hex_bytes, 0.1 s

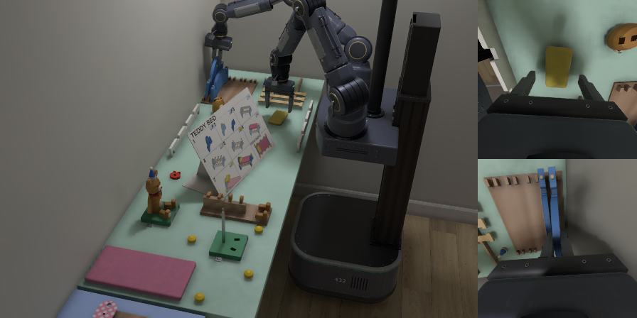R -97 1046 2273, -11 99 3, -96 -11 25, 12. L 165 1131 2020, 0 100 0, -92 0 40, 87. Base. Camera 1191, 0 57 82, 100 0 0

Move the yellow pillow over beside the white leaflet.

800800800800800800FFF7FB80387C800800800362800800800
